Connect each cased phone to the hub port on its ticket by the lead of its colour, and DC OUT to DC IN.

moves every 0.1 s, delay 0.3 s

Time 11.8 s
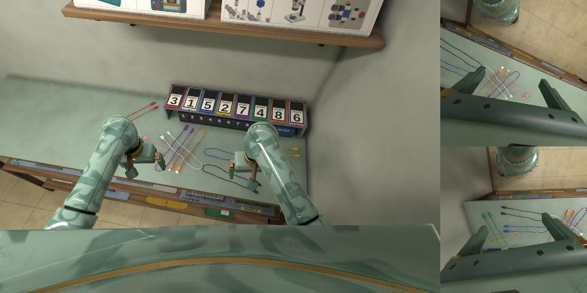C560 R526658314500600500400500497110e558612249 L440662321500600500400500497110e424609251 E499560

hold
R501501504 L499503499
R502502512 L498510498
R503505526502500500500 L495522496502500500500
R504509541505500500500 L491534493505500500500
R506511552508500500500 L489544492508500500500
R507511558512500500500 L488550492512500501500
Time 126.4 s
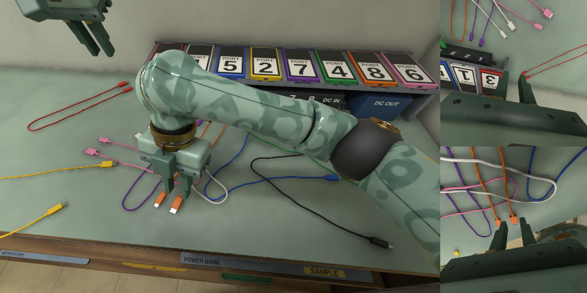C552 R481598293492597476594500467026e554562295 L443553350502597526400500509021e391519287 E506552

R500505498
R500504499500500500474
hold
hold
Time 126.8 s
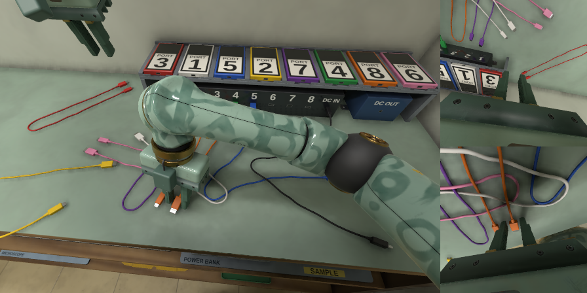C552 R480602292492597476594500467025e554566294 L443553350502597526400500509021e391519287 E506552

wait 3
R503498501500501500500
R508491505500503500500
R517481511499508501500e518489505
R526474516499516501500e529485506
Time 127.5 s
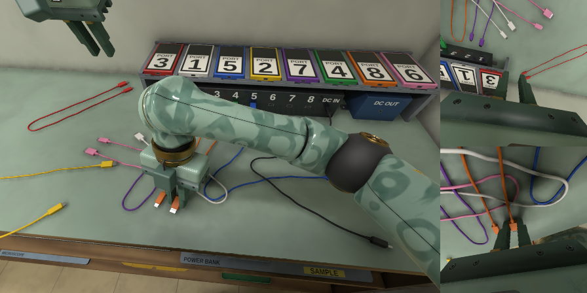C552 R480602292492597476594500467015e555565294 L443553350502597526400500509021e392519287 E506552

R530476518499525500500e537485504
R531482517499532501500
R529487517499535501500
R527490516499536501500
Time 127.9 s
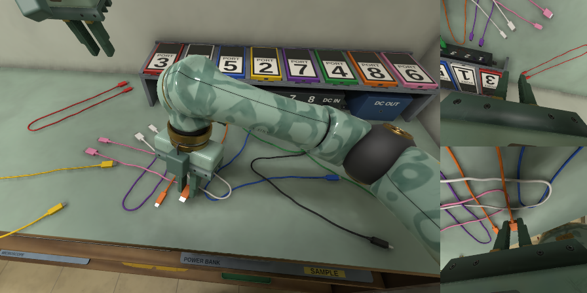C552 R489594297486596477587501450016e567560296 L443553350502597526400500509021e391519287 E506552

R526492516499536501500
R526494515499536501500e533496491
R526494515499537501500e530496490
R526495515500537502500e529495489
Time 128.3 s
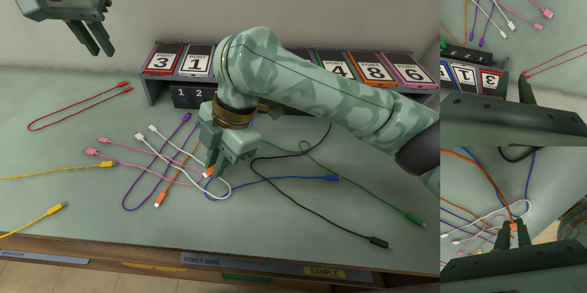C552 R501589305475596487548501412015e584556294 L443553350502597526400500509021e391519287 E506552

R526496515500536502500e527493489
R526496516500536501500e524492489
R527497516500536501500
R528498516501536501500
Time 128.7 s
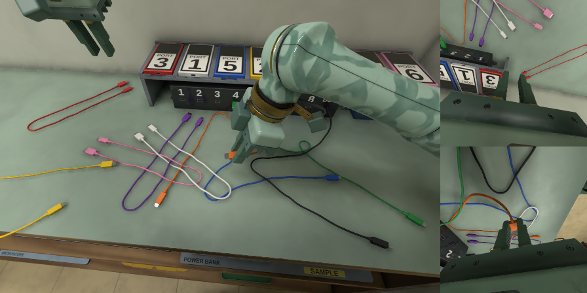C552 R513586312469595503493501400015e598553289 L443553350502597526400500509021e391519287 E506552

R529498517501537501500
R529498517501537501500
R531500517501537501500
R533500518501537501500
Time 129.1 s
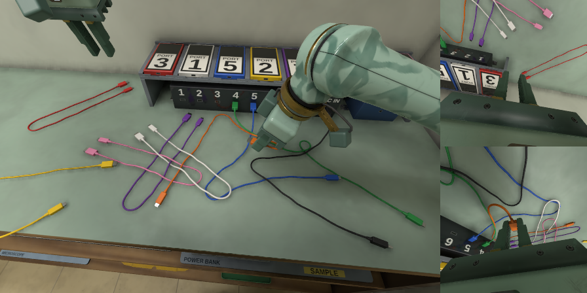C552 R525585320473594520441500419015e607549285 L443553350502597526400500509021e391519287 E506552

R535501520502536500500e509494494
R537504523502535500500
R540507527501530500500
R540510529501523500500
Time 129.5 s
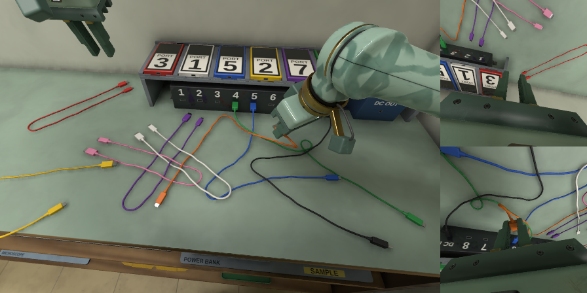C552 R541586330489593534405500470015e612545282 L443553350502597526400500509021e391519287 E506552

R533513527501513500500
R523514524500505500500
R512511516500502500500
R504507509
